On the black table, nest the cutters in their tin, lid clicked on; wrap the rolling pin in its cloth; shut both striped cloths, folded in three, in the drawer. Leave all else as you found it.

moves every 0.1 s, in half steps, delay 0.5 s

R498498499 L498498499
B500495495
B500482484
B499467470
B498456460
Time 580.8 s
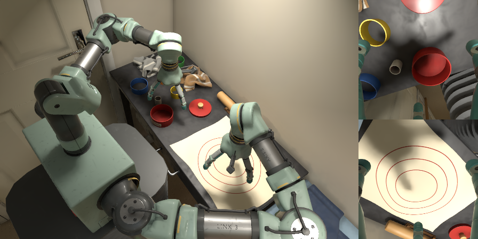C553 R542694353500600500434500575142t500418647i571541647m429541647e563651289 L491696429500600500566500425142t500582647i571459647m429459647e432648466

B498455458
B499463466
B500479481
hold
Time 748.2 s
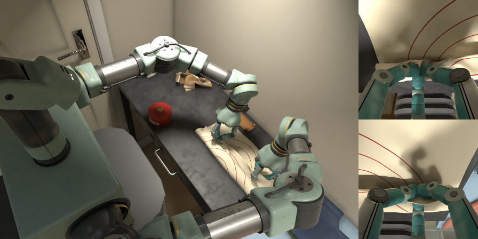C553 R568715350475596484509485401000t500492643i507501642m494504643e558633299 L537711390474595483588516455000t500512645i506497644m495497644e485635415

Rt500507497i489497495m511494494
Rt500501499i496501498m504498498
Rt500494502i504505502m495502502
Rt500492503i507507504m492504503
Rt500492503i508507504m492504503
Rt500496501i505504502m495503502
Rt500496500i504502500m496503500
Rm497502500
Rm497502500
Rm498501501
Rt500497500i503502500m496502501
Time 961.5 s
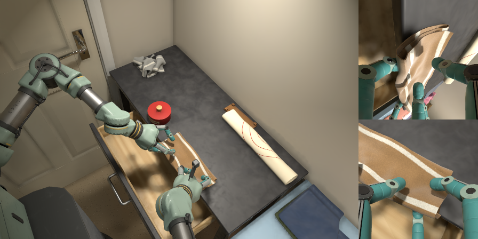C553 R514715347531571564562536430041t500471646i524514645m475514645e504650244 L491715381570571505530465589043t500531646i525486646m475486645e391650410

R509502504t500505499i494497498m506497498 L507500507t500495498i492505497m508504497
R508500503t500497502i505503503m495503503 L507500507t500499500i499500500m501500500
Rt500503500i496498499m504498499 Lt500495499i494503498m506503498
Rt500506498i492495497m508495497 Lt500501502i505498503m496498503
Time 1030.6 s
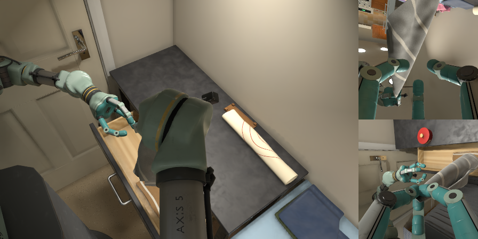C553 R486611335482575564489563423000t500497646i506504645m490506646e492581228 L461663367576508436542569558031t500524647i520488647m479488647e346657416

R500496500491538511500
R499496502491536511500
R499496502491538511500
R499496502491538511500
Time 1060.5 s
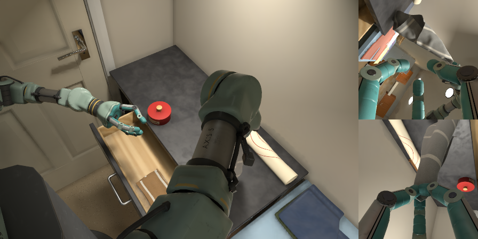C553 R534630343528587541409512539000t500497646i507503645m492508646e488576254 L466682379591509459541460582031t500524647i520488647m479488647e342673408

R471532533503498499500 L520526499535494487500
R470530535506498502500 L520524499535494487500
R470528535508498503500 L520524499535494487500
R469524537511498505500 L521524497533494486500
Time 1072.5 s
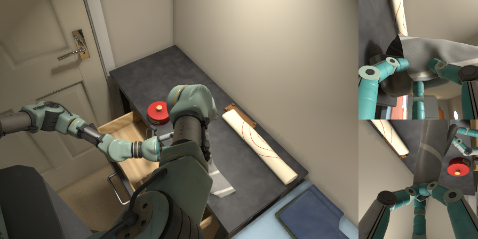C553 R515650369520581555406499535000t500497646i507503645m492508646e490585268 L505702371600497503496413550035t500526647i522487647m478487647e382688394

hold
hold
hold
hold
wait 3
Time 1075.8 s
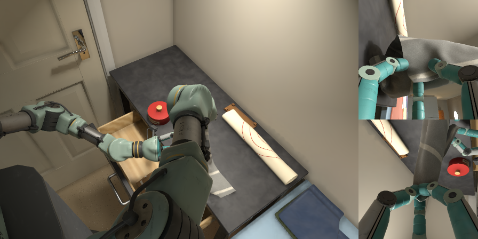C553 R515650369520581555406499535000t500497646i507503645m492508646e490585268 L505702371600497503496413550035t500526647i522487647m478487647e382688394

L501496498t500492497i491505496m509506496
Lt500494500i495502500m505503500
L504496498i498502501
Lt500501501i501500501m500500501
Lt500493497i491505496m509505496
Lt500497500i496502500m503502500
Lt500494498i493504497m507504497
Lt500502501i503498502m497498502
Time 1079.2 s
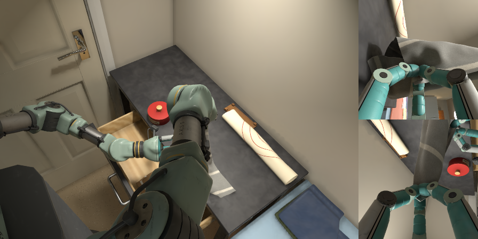C553 R515650369520581555406499535000t500497646i507503645m492508646e490585268 L506702371600497503496413550000t500508644i506498643m492496644e383688394

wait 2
R497494493499498497500 L496492499502504501500
R498490489499494494500 L492486502502508504500
R499484483498486489500 L487476506503516507500
R498480477497480486500 L481466507505526511500
R497474472497474483500 L478458507506534513500
R498470467496472481500 L475456510507538514500
R499470466496470481500 L475452510506540516500
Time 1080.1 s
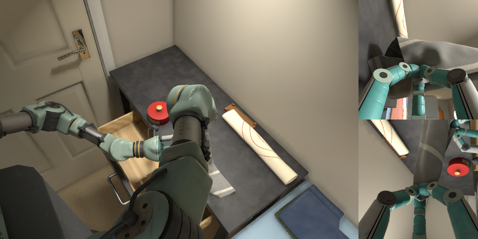C553 R515649368520581555406499535000t500497646i507503645m492508646e490585268 L506702371600497502497413550000t500508644i506498643m492496644e383688394

R499470466495468478500 L473452511508540517500
R499470466494468479500 L473448511507540519500
R496472466495468478500 L475448510508540520500
R497472465494468479500 L475446510510538521500
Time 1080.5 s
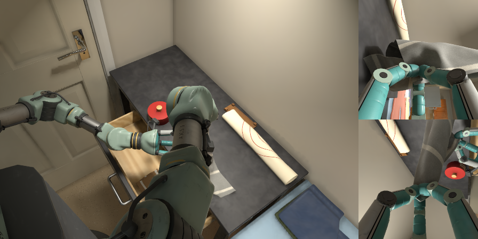C553 R515647365520580556404506525000t500497646i507503645m492508646e490584265 L504697372599503489507412548000t500508644i506498643m492496644e381681400

R496474466494468479500 L476446508512538522500
R499474466494468479500 L476444508512536522500
R496474466497468479500 L477444506512536522500
R496474466497468479500 L477444506515532522500i480509486
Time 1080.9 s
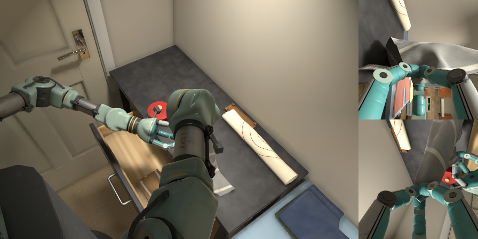C553 R516643361520580557402518509000t500497646i508503645m492507646e491582259 L500691373595512469524412541000t500508644i506498643m492496644e377671408

R495474468497468479500 L477442506517530518500
R495476468494468479500 L478442505521526516500
R495478468494468479500 L478442505522522514500
R495478468494468479500 L479442503524518514500
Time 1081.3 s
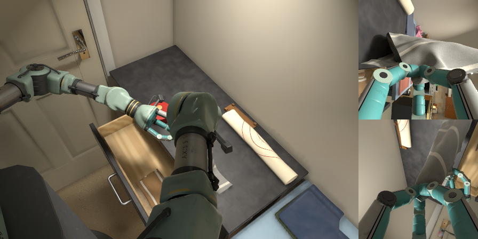C553 R515639356519579558404528492000t500497646i508503645m492507646e492581253 L496683374585524453541414530000t500508644i506498643m492496644e377661412

R494478470495468478500 L479440503526516512500
R494478470495468478500 L477440502526514512500
R494480470495468478500 L477440502527512510500
R493480471497468479500 L478440500529510510500
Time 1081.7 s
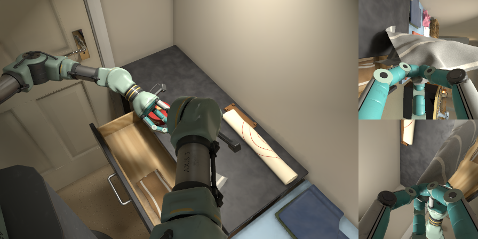C553 R515636352518578560410537478000t500497646i508503645m492507646e492580247 L493677375575534444552416518000t500508644i506499643m492497644e378651415

R493482471496468481500 L479440498531508508500
R492482473496468481500 L481438500531504508500
R494482472495468478500 L479438498531502508500
R492482473495468478500 L479438498531502508500
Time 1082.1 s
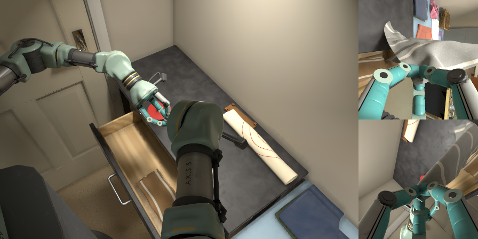C553 R514633347516578561421547461000t500497646i508503645m492507646e493580242 L490667376567548443559419500000t500508644i506499643m492497644e380639417

R492482473495468478500 L481438497530500505500
R490482475495468478500 L482436495530498505500
R489482476495468478500 L482436495528496504500
R489484476494468479500 L482436495527494506500
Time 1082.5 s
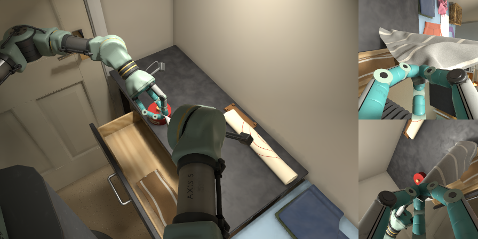C553 R513630343514578561434554447000t500497646i508503645m492507646e493581238 L487659377562559448562423486000t500508644i506499643m492497644e380628417

R489484476494468479500 L482436495526494505500
R489484476494468479500 L483436493526492505500
R488484478497468479500 L484436492526492505500
R488484478497468479500 L484436492524492504500
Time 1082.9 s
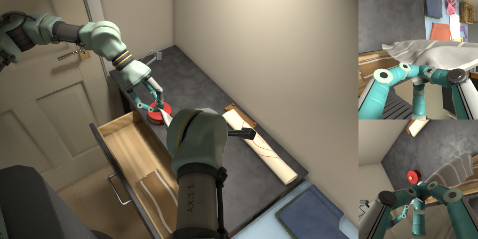C553 R512628340513578562451559436000t500497646i508503645m492507646e493581234 L484650377560568458564428474000t500508644i506498643m492497644e380617417

R487486480497468479500 L484436492522494503500
R487486480494468479500 L484436492521494504500
R486488481494468479500e496496492 L485436490519494503500
R485486483494470479500e496496492 L487438491519494503500
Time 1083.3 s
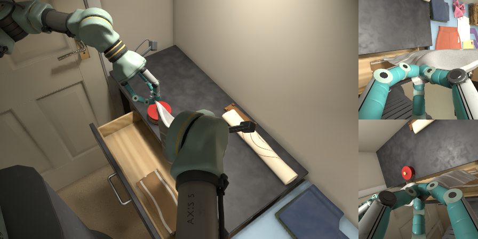C553 R511626336511578562469561428000t500497646i508503645m492507646e493581230 L481641377559575470567433467000t500508644i506498643m492497644e379607415

R487488484496472481500e496496492 L487442491518494502500
R488488485497478483500 L488450492515496503500
R491492489498482489500 L490462493511496502500
R493494493
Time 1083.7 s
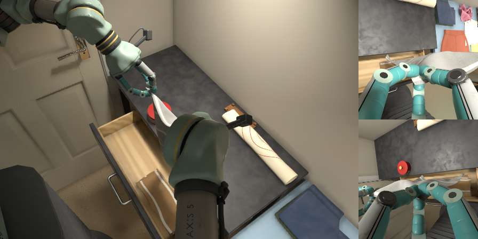C553 R509624333509578562488562423000t500497646i508503645m492506646e493582227 L479632376559579481570439462000t500508644i506498643m492497644e379597412

R495496497499494497500 L497488498
Li480510485
hold
hold
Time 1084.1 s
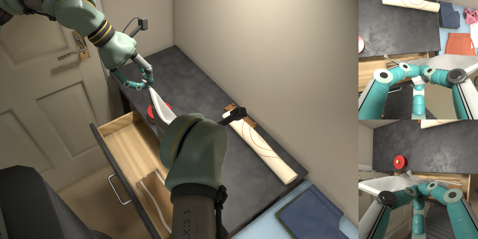C553 R508622331508579561505561421000t500497646i508503645m492506645e492581225 L478624375558581490572443459000t500508644i506498643m492497644e379589408

hold
hold
hold
hold
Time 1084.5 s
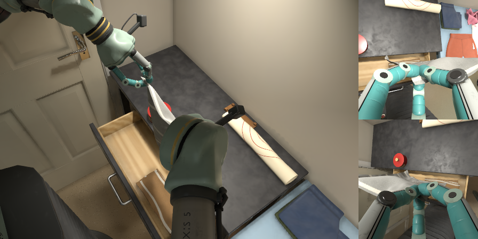C553 R507622331507579561509561421000t500497646i508503645m492506645e492581225 L477622375558581492572445459000t500508644i506498643m492497644e379587406

hold
hold
hold
hold
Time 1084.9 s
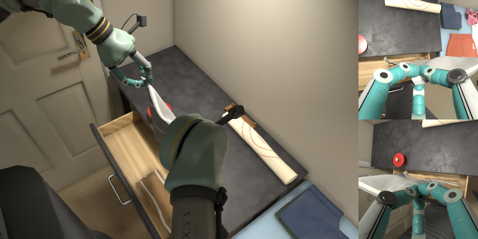C553 R507622331507579561509561421000t500497646i508503645m492506645e492581225 L477622375558581492572445459000t500508644i506498643m493497644e379587406

hold
hold
hold
hold
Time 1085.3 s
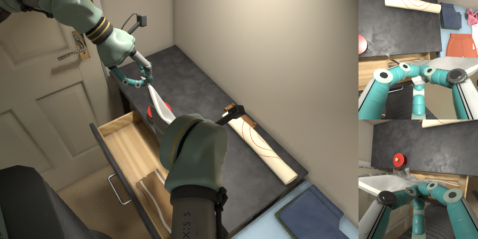C553 R507622331507579561509561421000t500497646i508503645m492506645e492581225 L477622375558581492572445459000t500508644i506498643m493497644e379587406

hold
hold
hold
hold
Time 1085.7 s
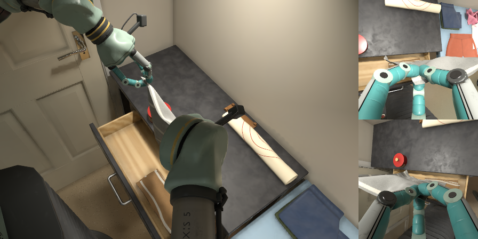C553 R507622331507579561509561421000t500497646i508503645m492506645e492581225 L477622375558581492572445459000t500508644i506498643m493497644e379587406

hold
hold
hold
hold
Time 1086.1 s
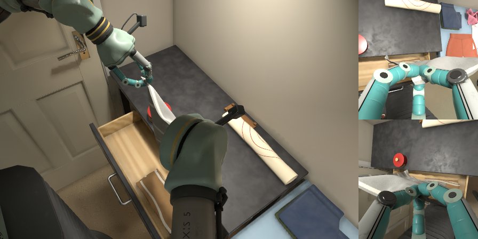C553 R507622331507579561509561421000t500497646i508503645m492506645e492581225 L477622375558581492572445459000t500508644i506498643m493497644e379587406

hold
hold
hold
hold
hold
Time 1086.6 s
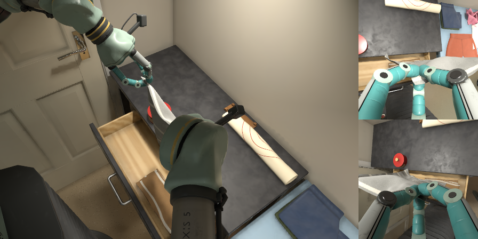C553 R507622331507579561509561421000t500497646i508503645m492506645e492581225 L477622375558581492572445459000t500508644i506498643m493497644e379587406

hold
hold
hold
hold
hold
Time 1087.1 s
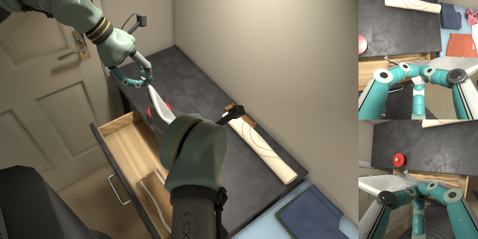C553 R507622331507579561509561421000t500497646i508503645m492506645e492581225 L477622375558581492572445459000t500508644i506498643m493497644e379587406

hold
hold
hold
hold
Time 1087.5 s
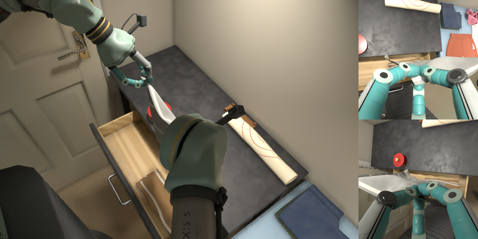C553 R507622331507579561509561421000t500497646i508503645m492506645e492581225 L477622375558581492572445459000t500508644i506498643m493497644e379587406

hold
hold
hold
hold
hold
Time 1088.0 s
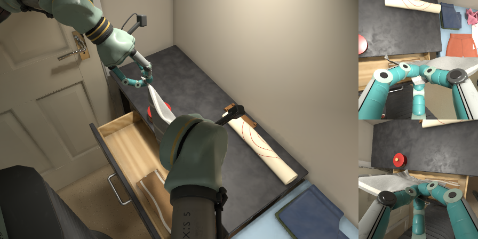C553 R507622331507579561509561421000t500497646i508503645m492506645e492581225 L477622375558581492572445459000t500508644i506498643m493497644e379587406

hold
hold
hold
hold
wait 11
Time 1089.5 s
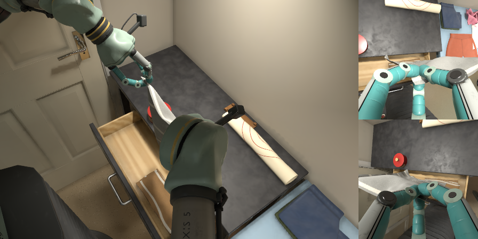C553 R507622331507579561509561421000t500497646i508503645m492506645e492581225 L477622375558581492572445459000t500508644i506498643m493497644e379587406

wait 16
R497498498 L497498498
R495498497498500499500 L495498497
R493498496 L491498496502500501500
R491496492497500498500 L489496495
R489496491 L486496493
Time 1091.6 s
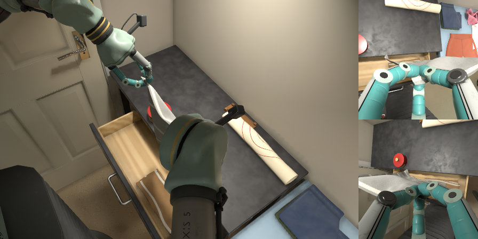C553 R507622331507579561509561421000t500497646i508503645m492506645e492581225 L477622375558581492572445459000t500508644i506498643m493497644e379587406

R486496488496500499500 L486496493501500503500
R486498488496500499500 L484498492
R486498488494500498500 L484498492
R488498490494500498500 L484498492501500503500e495492497
R488496490 L484498492
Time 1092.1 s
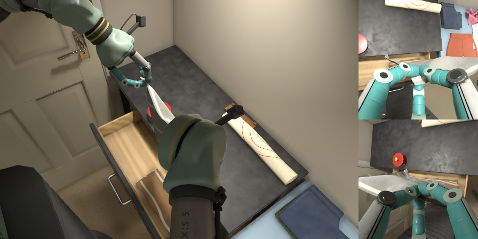C553 R507622330508579561510560420000t500497646i508503645m492506645e491580225 L477622375557582492572445459000t500508644i506498643m493497644e379586406

R488496490496502499500 L486496493501500503500
R488496490496502499500 L486496493
R489498491 L487498494
R490498493496500499500
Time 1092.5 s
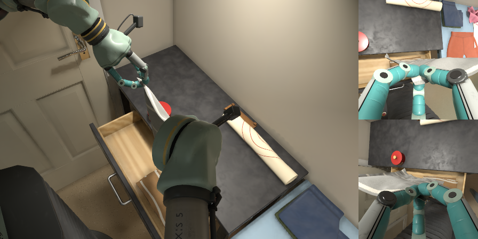C553 R505622329508580559510558419000t500497646i508503645m492506645e491579224 L475622374556582492573446458000t500508644i506498643m493497644e378586406

R493498496
hold
hold
L497496498
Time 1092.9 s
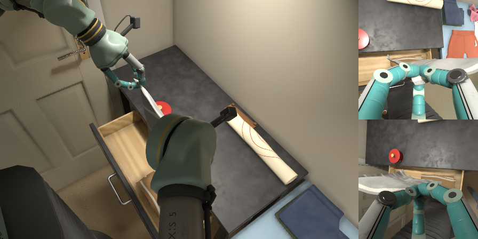C553 R504622327509582557510556418000t500497646i508503645m492506645e490578224 L473622373556583492574447458000t500508644i506498643m493497644e377585406

hold
hold
hold
hold
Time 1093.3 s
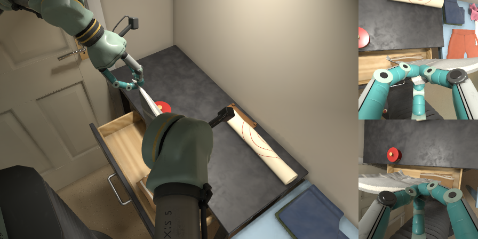C553 R503622327509583555510554417000t500497646i508503645m492506645e489577224 L472622372555583492574447458000t500508644i506498643m493497644e376584406

hold
R497498501
hold
hold
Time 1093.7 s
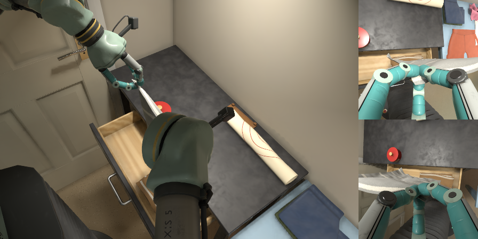C553 R503622327509583555510554417000t500497646i508503645m492506645e489577224 L472622372555583492574447458000t500508644i506498643m493497644e376584406

R497500498 L498500499
R497508498e502514504 L498508499e506512499
R497522498e502528504 L498522499e506526499
R498538499e502544504 L497540498e506544499
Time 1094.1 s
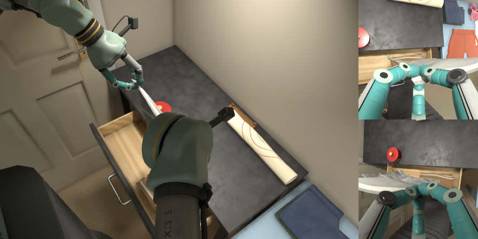C553 R503622327509583555510554417000t500497646i508503645m492506645e489577224 L472622372555583492574447458000t500508644i506498643m493497644e376584406

R498554499e502558504 L498554499e507556500
R498566499e505566503 L498568499e506566502
R497570498e505568503 L497570501e506568502
R497566498e505566503 L496566499e506568502
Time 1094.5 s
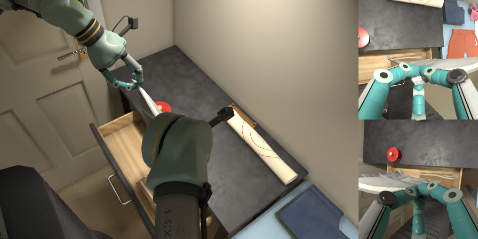C553 R503622327509583555510554417000t500497646i508503645m492506645e489577224 L472622372555583492574447458000t500508644i506498643m493497644e376585406

R497560498e503564502 L497560498e506564502
R498554499e502560504 L497554498e506560499
R498552499e502560504 L497554498e506558499
R498552499e502560504 L498554499e506558499
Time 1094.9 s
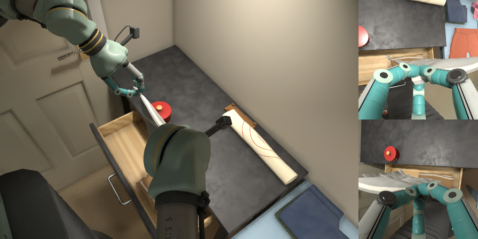C553 R503630327509583555510554417000t500497646i508503645m492506645e489584224 L472630372555583492574447458000t500508644i506498643m493497644e376592406

R498554499e502560504 L498554499e506560499
R498556499e502562504 L498556499e507562500
R498556499e502562504 L498556499e507562500
R496554499e502560504 L498556499e506560499
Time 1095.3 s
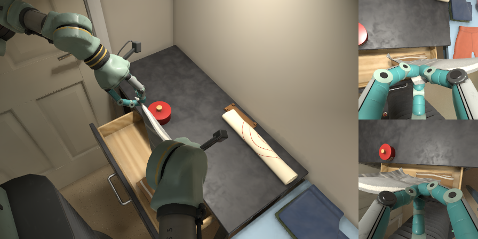C553 R503639327509583555510554416000t500497646i508503645m492506645e490594224 L472639372555583492574447458000t500508644i506498643m493497644e376601407

R496554499e502560504 L497554498e506558499
R497552498e501558503 L497552498e506558499
R498546499e499556504 L497544498e505554496
R498532499e498544503 L498532499e505544496
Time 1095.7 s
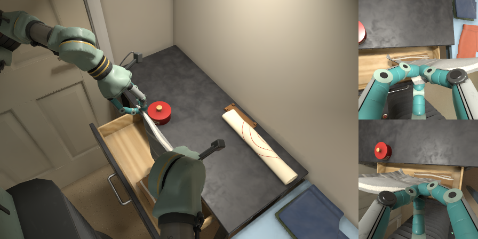C553 R503649327509583555510554417000t500497646i508503645m492506645e490603224 L472649372555583492574447458000t500508644i506498643m493497644e376610406

hold
hold
hold
hold
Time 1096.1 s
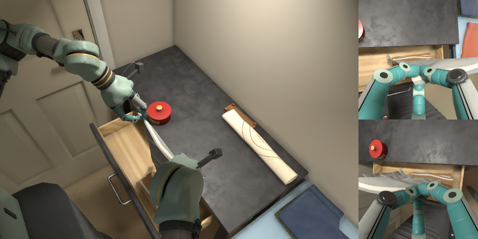C553 R503657327509583555510554417000t500497646i508503645m492506645e490612224 L472657372555583492574447458000t500508644i506498643m493497644e376619406

hold
hold
hold
hold
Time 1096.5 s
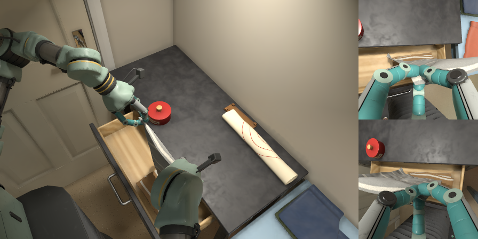C553 R503661327509583555510554417000t500497646i508503645m492506645e489617224 L472662372555583492574447458000t500508644i506498643m493497644e376624406

hold
hold
hold
hold
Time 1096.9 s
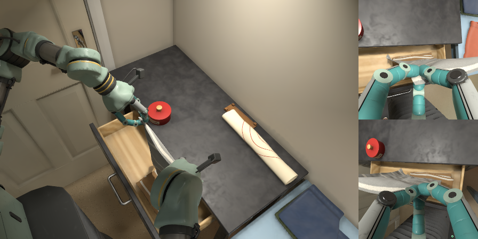C553 R503662327509583555510554417000t500497646i508503645m492506645e489617224 L472662372555583492574447458000t500508644i506498643m493497644e376624406

hold
hold
hold
hold
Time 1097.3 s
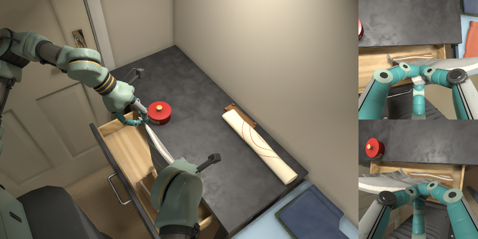C553 R503662327509583555510554417000t500497646i508503645m492506645e489617224 L472662372555583492574447458000t500508644i506498643m493497644e376624406

hold
hold
hold
hold
